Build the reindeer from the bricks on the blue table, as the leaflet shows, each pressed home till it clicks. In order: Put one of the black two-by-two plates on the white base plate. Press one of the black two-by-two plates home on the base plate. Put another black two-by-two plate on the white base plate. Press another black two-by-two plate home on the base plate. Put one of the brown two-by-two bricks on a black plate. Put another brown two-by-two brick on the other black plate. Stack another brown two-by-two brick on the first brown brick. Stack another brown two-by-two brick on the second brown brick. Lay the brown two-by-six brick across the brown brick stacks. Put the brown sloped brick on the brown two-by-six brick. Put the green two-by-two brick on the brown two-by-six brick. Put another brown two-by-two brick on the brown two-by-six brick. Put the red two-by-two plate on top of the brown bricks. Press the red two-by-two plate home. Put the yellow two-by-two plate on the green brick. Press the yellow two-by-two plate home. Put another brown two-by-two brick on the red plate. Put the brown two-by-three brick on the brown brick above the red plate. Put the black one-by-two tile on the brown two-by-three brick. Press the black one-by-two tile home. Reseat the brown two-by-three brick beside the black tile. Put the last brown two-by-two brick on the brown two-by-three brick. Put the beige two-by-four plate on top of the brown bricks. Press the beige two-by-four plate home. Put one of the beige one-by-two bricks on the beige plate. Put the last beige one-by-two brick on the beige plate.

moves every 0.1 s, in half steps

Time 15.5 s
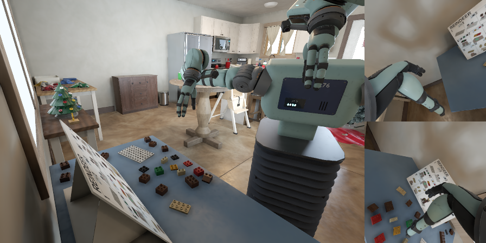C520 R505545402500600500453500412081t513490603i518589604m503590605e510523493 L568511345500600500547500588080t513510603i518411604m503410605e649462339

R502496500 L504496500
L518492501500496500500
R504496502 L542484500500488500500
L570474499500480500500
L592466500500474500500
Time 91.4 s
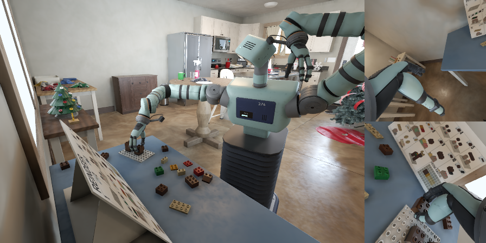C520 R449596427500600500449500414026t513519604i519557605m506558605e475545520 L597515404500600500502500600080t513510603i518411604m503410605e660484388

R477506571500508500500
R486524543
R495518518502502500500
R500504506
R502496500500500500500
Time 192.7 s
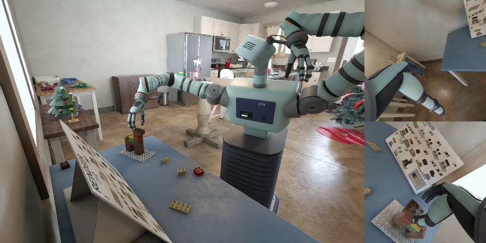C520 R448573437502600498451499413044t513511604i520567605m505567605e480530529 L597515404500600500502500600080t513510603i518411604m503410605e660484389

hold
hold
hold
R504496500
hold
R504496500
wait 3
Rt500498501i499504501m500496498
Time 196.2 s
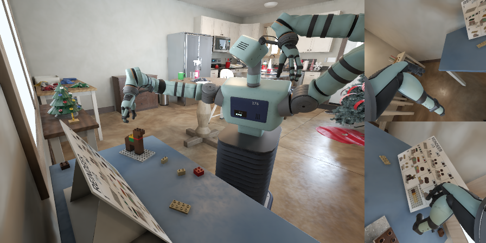C520 R443563421501600499478500402022t513514591i514561590m505537561e465540513 L590515410500600500500500600080t513510603i518411604m503410605e654484395

Rm500500501 B500451511
Ri499505501 B500445513
B501440515
B501436515
B500432516
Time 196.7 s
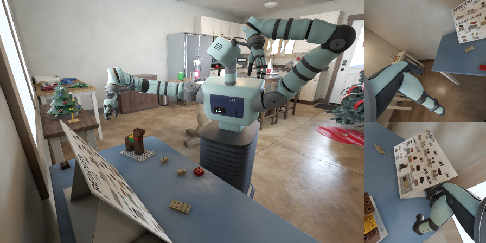C520 R420563430501600499483500401027t513512590i513566591m505537562e439540522 L568515427500600500494500600080t513510603i518411604m503410605e634484414

B500432516
B501432516
B501434516
B500437515
B500442514
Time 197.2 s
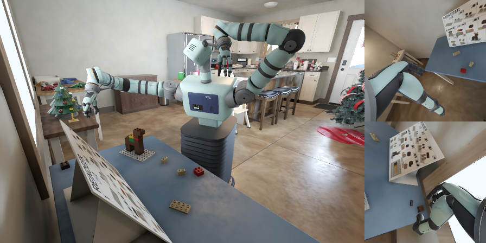C520 R394564439502600499489500401027t513512590i513566591m505537562e407540532 L541515444500600500488500599080t513510603i518411604m503410605e608484436

B501447513
B501454511
B500461509
B500470507
B500480505
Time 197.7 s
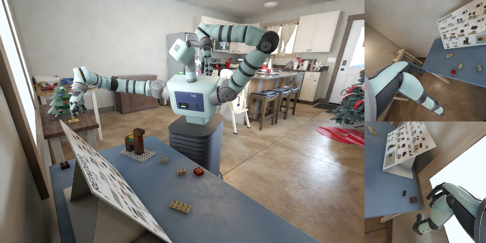C520 R378564444502600499493499400027t513512590i513566591m505537562e386540537 L525515454500600500485500599080t513510603i518411604m503410605e591484449

B500490503
hold
hold
hold
hold
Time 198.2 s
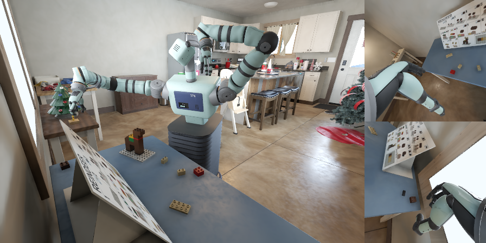C520 R378563443501600499493500400027t513512590i513566591m505537562e384540537 L525515454500600500484500599080t513510603i518411604m503410605e589484451

hold
hold
hold
hold
R509514486500494500500
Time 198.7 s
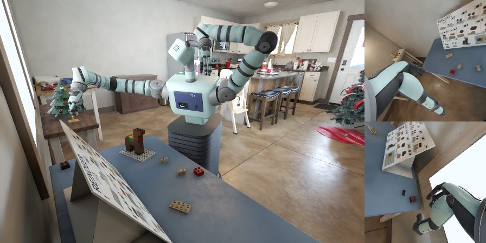C520 R377563444502600499493500400027t513512590i513566591m505537562e384540537 L525515455500600500484500599080t513510603i518411604m503410605e589484451

R511534470500486500500
R514554457500480502500
R518568445500476502500
R523572439500474502500
R523574439500472502500
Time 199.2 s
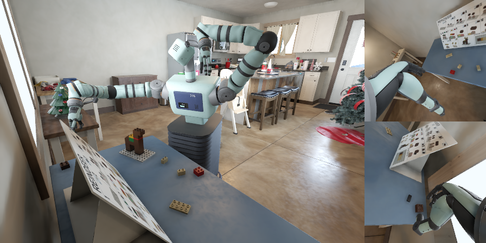C520 R382582429501600501515500401027t513512590i513566591m505537562e385551524 L525515455500600500484500599080t513510603i518411604m503410605e589484451

R523574439498472502500
R521574439498474502500
R521574439500474502500
R520572443500474502500
R516560457498480502500
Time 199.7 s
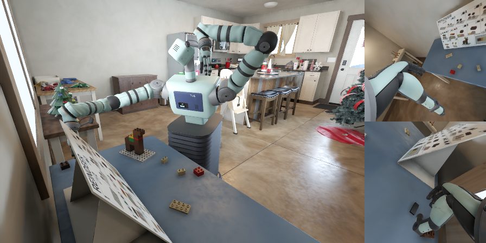C520 R387603413501600501540501408027t513512590i513566591m505537562e395563504 L525515455500600500484500599080t513510603i518411604m503410605e589484451

R511544472498486502500
R507522488
hold
hold
hold
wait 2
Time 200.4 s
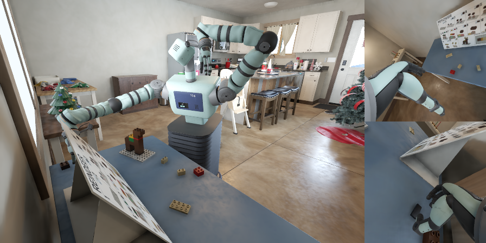C520 R387608410500600500543500410027t513512590i513566591m505537562e399565499 L525515455500600500484500599080t513510603i518411604m503410605e589484451

R500514504
R498530508500498500500
R500530506
R500518504
R502508502
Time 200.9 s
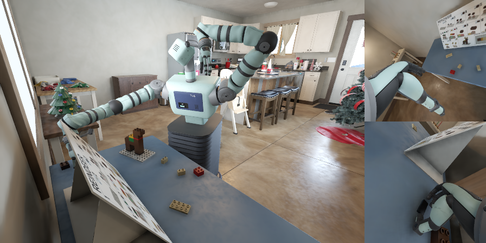C520 R387614410500600500544500410027t513512590i513566591m505537562e400568498 L525515455500600500484500599080t513510603i518411604m503410605e589484451

R502504502
hold
hold
hold
Rt500502501i500498501
Rt500504501i500495501
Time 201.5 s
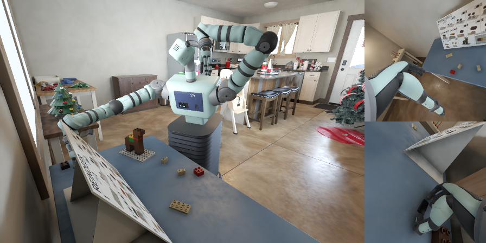C520 R387614410500600500544500410027t513512590i513566591m505537562e400568498 L525515455500600500484500599080t513510603i518411604m503410605e589484451

Rt500504500
Rt501504500i501495500
Ri501495500
R502502504
Rt500502500i500496501
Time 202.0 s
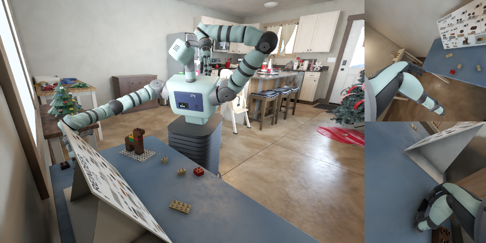C520 R387614410500600500544500410019t513516590i514559591m505537562e400568498 L525515455500600500484500599080t513510603i518411604m503410605e589484451

Rt500503500i500496501
Rt500501500i500499500
Rt501505499i501494498m500500498
Rt501511497i502489496m500500497
Rt501512496i502488495
Rt501514496i502486495m500500497
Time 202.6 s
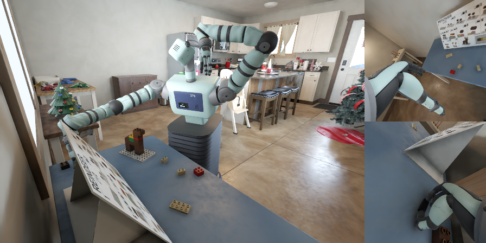C520 R387614410500600500544500410017t514518590i514558591m505537560e400568498 L525515455500600500484500599080t513510603i518411604m503410605e589484451

hold
Rm500500497
hold
hold
R510482506500502500500m500500498
R520460509500504500500
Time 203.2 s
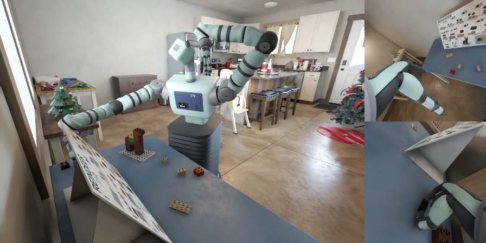C520 R387614410500600500544500410016t514519591i514558591m505537556e400568499 L525515455500600500484500599080t513510603i518411604m503410605e589484451

R539442518500516502500
R565436527500528502500m500500498
R579436533498534500500e464466551
R583440534498534498500e472462537
R583440532500534498500e483464521
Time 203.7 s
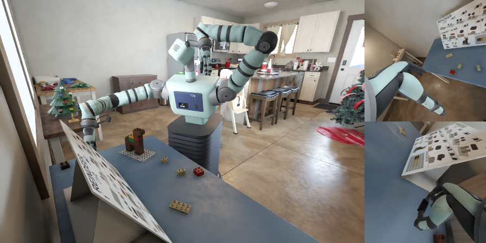C520 R404598417498600499521500402016t514519591i514558592m505537553e390561512 L525515455500600500484500599080t513510603i518411604m503410605e589484451

R581440531500536500500
R581438531500536500500
R583438532500534500500
R583440532500534500500
R583440532500536500500
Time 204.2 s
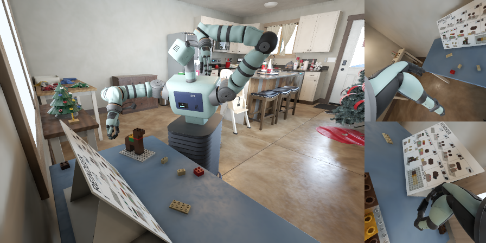C520 R426582425497600499488499401016t514519591i514558592m505537553e390550511 L525515455500600500484500599080t513510603i518411604m503410605e589484451

R583442532500536500500
R583446532500534500500
R585464534500534500500
R581486531500534500500
R555514522500528500500
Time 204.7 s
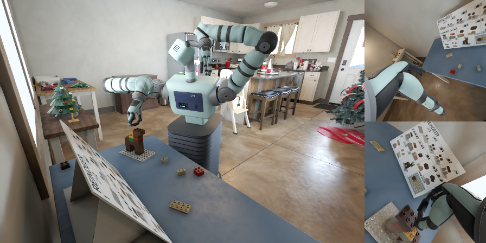C520 R448572434496600499456498410016t514519591i514558592m505537553e398534498 L525515455500600500484500599080t513510603i518411604m503410605e589484451

R526534511500518498500
R508526504500508498500
hold
hold
hold
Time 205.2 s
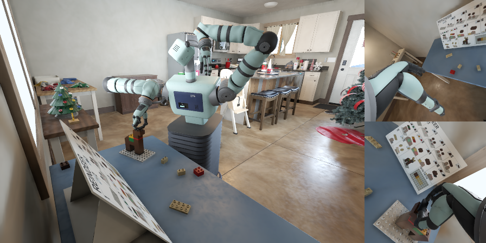C520 R451577435497600500449498414016t514519591i514558592m505537553e400534494 L525515455500600500484500599080t513510603i518411604m503410605e589484451

R502502502500500496500
R500508502500500494500
R500508504
R500506504
R502504502
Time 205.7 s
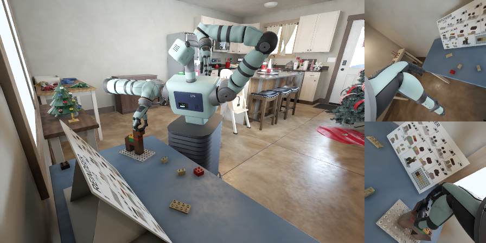C520 R451580435499600500449500414016t514519591i514558592m505537553e400536495 L525515455500600500484500599080t513510603i518411604m503410605e589484451

R502502502
hold
hold
Rt500507498i501492497
Rt500501500i500499500
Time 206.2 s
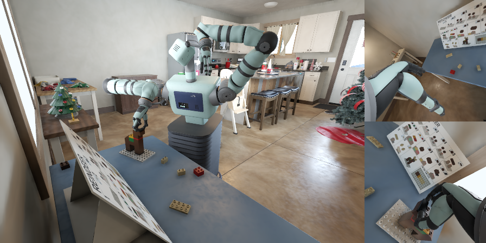C520 R451580435499600500449500414016t513519591i514558592m505537553e400536495 L525515455500600500484500599080t513510603i518411604m503410605e589484451

Rt500499500i500501500
Rt500498500i500502500
Rt500497500i500502500
Rt500497500i500503500
Rt499496500i499503500
Rt500499500i500503500m500500503
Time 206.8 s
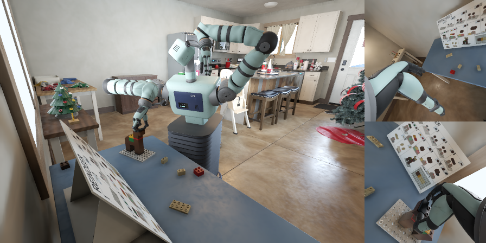C520 R451580435499600500449500414023t513514591i514563592m505537553e400537495 L525515455500600500484500599080t513510603i518411604m503410605e589484451

Ri500502500m500500505
Rm500500507
R500494500
R500488502m500500504
R502486502t500502499i500498499
